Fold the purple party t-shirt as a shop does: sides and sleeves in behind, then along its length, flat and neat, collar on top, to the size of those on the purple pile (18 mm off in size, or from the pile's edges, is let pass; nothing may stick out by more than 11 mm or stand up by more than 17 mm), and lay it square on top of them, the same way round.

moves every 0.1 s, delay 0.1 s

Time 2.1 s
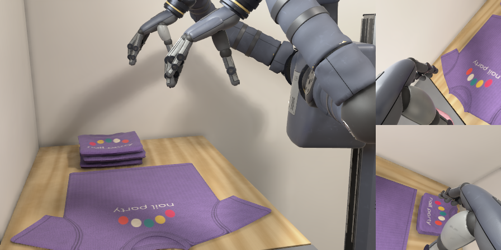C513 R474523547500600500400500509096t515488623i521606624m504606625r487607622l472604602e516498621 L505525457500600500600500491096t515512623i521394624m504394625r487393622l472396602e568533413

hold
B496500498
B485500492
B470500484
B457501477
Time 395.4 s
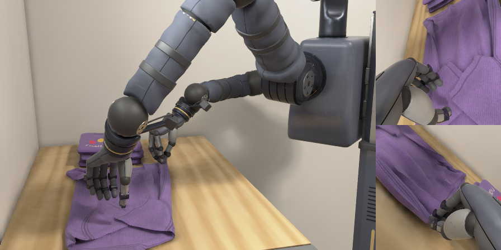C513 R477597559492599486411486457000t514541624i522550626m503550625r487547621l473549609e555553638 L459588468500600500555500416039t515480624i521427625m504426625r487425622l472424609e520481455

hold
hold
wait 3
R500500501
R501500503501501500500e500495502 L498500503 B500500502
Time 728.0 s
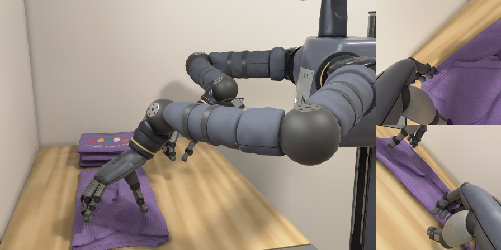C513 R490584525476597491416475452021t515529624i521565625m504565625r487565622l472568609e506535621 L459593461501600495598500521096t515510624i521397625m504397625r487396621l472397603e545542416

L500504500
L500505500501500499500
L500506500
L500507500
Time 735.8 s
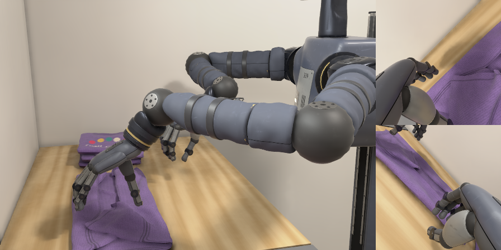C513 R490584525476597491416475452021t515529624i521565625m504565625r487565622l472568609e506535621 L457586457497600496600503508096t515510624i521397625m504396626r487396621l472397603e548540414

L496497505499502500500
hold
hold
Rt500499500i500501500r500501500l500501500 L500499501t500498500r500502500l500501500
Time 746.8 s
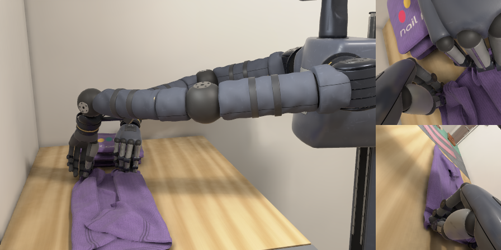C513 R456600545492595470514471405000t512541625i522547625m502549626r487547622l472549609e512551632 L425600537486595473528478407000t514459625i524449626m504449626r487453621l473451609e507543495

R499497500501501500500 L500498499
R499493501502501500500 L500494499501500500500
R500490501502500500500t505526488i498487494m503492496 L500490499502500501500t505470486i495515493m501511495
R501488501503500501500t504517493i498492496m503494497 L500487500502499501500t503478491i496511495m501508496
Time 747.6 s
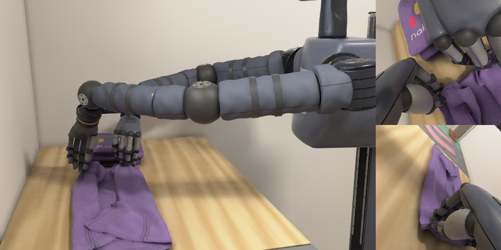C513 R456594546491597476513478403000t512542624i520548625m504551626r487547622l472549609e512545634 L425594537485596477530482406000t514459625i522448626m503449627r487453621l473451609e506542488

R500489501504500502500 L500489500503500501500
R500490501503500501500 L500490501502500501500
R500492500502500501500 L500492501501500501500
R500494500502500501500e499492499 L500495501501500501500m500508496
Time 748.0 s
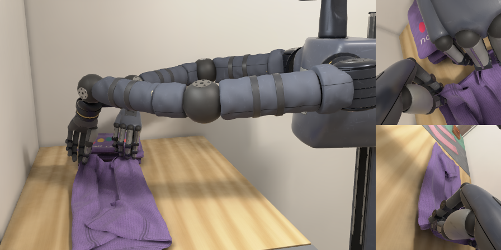C513 R456589547488598482513483402000t513541625i522547625m504551626r487547622l472549609e511541634 L425589538483597481530486406000t514459625i521448626m504449627r487453621l473451609e506541485

Re499494499 L500497500
hold
R500500500 Lt503482493
hold
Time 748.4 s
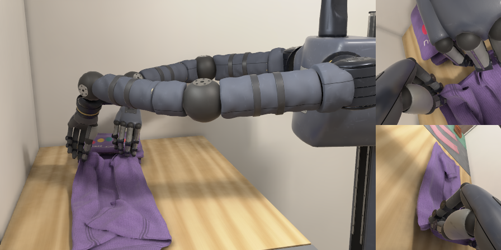C513 R456587547488598484514485402000t513541625i522547625m504551626r487547622l472549609e511538633 L425588538483597482530487405000t514459625i521448626m503449627r487453621l473451609e506540484

hold
hold
hold
R500498501 L500498501501500500500
R500496501501500500500 L500495502
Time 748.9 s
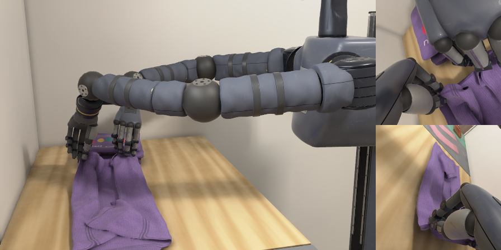C513 R456587547488598483514485402000t513541625i522547625m504551626r487547622l472549609e511538633 L425587538483597482530487405000t514460625i521448626m503450627r487453621l473451609e506540484

R501492502 L500492502502500501500
R501490502502500501500 L500490503503500502500
R500487503503500501500 L500488504504500502500
R500487503503500501500 L500486505504500502500
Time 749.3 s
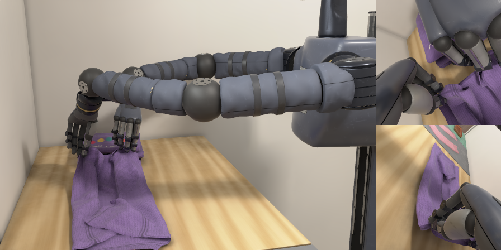C513 R456584548487598486514488402000t513542624i522547625m504551626r487547622l472549609e511536634 L425584539481597485530491405000t514460625i521448626m503450627r487453621l473451609e506539483

R500486504503500501500 L500485504504500502500
R500486505503500501500 L500485504504500502500
R500486504503501501500e501486501 L500486505504500502500
R500486504503501501500 L500486505504499502500e500497495
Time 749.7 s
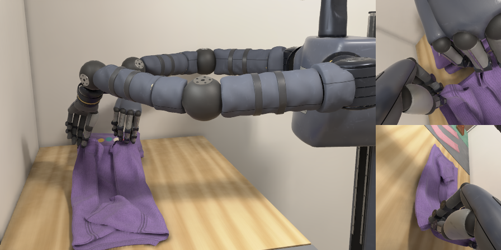C513 R456578550485598490513492401000t513542624i522547625m504551627r487547622l472549609e511532634 L424578542478597491530498405000t514460625i521448626m503450627r487453621l473451609e506538481

R500485505502500501500 L500486505504499501500e500495497
R500485505502500501500 L500485505504500501500e501494497
R500487505502501501500 L500487506503500501500e501495499
R499486505502501501500 L499486505503499502500
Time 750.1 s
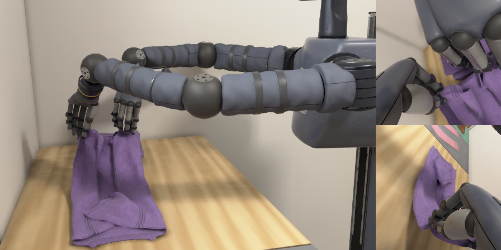C513 R455572552484598494513496401000t513542624i522547625m504551627r487547622l472549609e512527635 L424572544476597496531504405000t514460625i521448626m503449627r487453621l473451609e506537479

R499486506502500501500 L500486506503499501500
R500486506503500501500 L500487505503500501500
R500486506503501501500 L500486506503500501500
R500486506502501501500 L500486506503499501500
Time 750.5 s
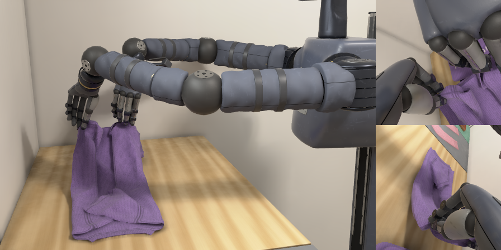C513 R455566554482598497512500401000t513542624i522548625m504551627r487547622l472549609e512523635 L424566547474597500532509406000t514460625i521448626m503449627r487453621l473451609e506535479

R499486505 L500486506503499501500
R499486505502501501500 L500486506503499501500
R500486506 L499486506503499501500
R500486505502501500500 L499486506
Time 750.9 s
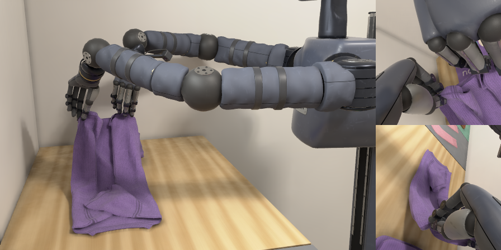C513 R455559557480598500511502401000t513542624i522548625m504551627r487547622l472549609e513520636 L424560549473596504533514407000t514460625i521448626m503449627r487453621l473451609e506533480

R500488505 L500488506502500501500
R500490504501500500500 L500490505502500501500
R499492503 L499493502502499500500
R499495501501500501500 L500495502
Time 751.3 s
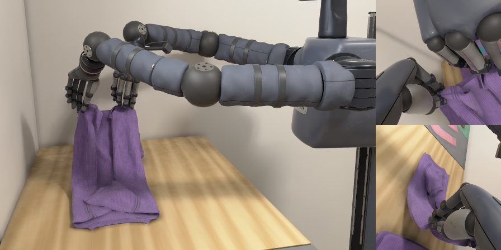C513 R454555559481598502510504401000t513542624i522548625m504551627r487547622l472549609e514517636 L423555552472596507533517407000t514460625i521448626m503449627r487453621l473451609e506531481

R500498501 L500498501
hold
hold
hold
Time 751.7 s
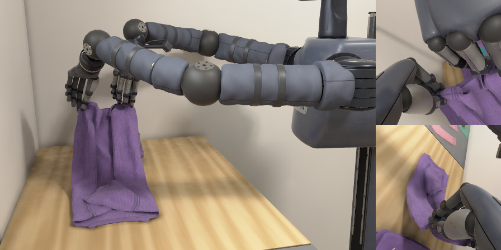C513 R454554560480598502510505401000t513542624i522548625m504551627r487547622l472549609e514517636 L423554552472596507534517407000t514460625i521448626m503449627r487453621l473451609e506530482

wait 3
R501499497 L501499497
R501498493 L501498493501500500500
R502497489500500501500e498494494 L501497489
R502496486 L502496486501500500500
R503495483500500502500 L503495483501500500500
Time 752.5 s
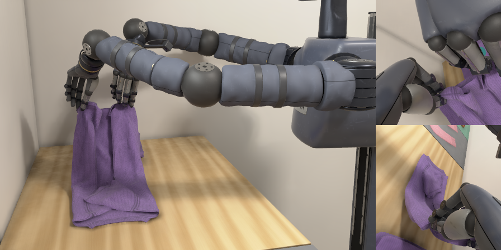C513 R455553557479598502510505401000t513542624i522548625m504551627r487547622l472549609e514515635 L423553550472596508534518408000t514460625i521448626m503449627r487453621l473451609e506531479

R504496481500500502500 L504496481
R504497480500500502500 L504496480501500499500e503500481
R504497480500500502500 L503496480502500499500e504499480
R504497480501500502500 L503496480
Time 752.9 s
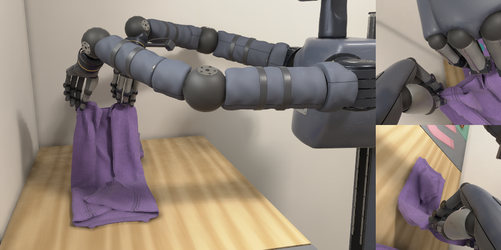C513 R456552549477597503510505401000t513542624i522548625m504551627r487547622l472549609e512514631 L425552542472596510534519408000t514460625i521448626m503449627r487453621l473451609e507532472

R504496480 L504497480501500500500
R505498480501500501500 L504498480502500500500
R504497480 L504498480502500500500
R504498480501500501500e497493485 L505498480502501500500
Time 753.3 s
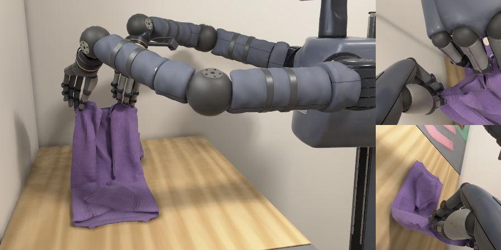C513 R458550541475597504509506401000t513542624i522548625m504551627r487547622l472549609e510512626 L426550533472595512534521408000t514460625i521448626m503449627r487453621l473451609e509533463

R504498480e497492484 L505498480502500500500
R505499480501500500500 L504499479502500500500
R505499480502500500500 L504499480503500501500
R504500480 L504500480
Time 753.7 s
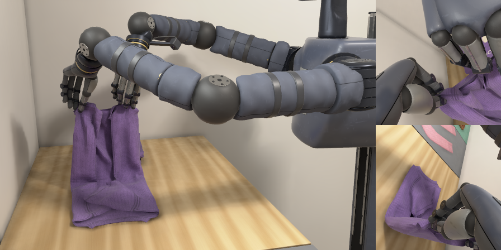C513 R460550532474597505509508401000t513542624i522548625m504551627r487547622l472549609e509509619 L428550525472595515534524409000t514460625i521448626m503449627r487453621l473451609e511535456

R504501480501500501500 L504501480502500500500
R505502480 L505502480503500500500
R505503480501500500500 L505504480503500500500
R504504480501500500500 L504504479503500501500
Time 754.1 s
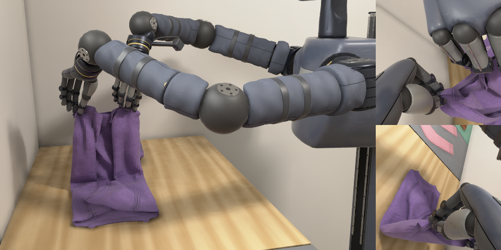C513 R461550523474596507509510401000t513542624i522548625m504551627r487547622l472549609e508508612 L430550516471594519534528410000t514460625i521448626m503449627r487453621l473451609e515538448

R504505480501500501500e499496482 L504505479503500501500e511506484
R505505480501500501500 L505505481503500500500e509505485
R505505481501500500500 L505505481503500500500e509505486
R504506482501500500500 L504507481503500501500e510507486
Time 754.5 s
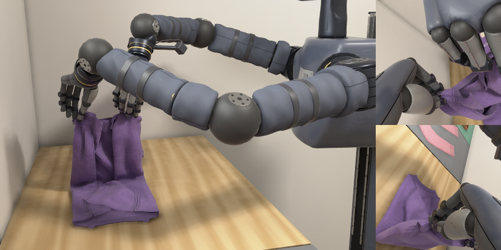C513 R463552515473596509509512401000t513542624i522548625m504551627r487547622l472549609e507507604 L432552507470593523533533412000t514460625i521448626m503449627r487453621l473451609e519541442

R504508482501500500500 L503507482503500501500e511511488
R504509482501500501500 L504509482503500501500e509510489
R504510482501500501500 L504510482503500501500
R504511483501500500500 L504511482503500500500
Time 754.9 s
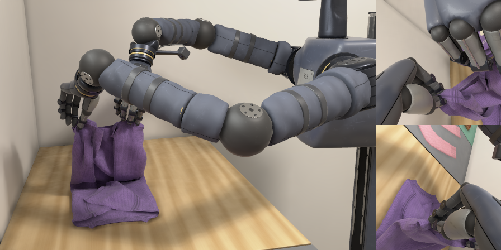C513 R465555508473596510509513401000t513542624i522548625m504551627r487547622l472549609e507507596 L434555500469591527533537413000t514460625i521448626m503449627r487453621l473451609e523545436

R504511484501500500500 L504512483504500500500
R503512484 L503513484504500501500
R503513484501500501500e498514486 L503513484503500501500
R503514486e496519486 L503513485503500501500
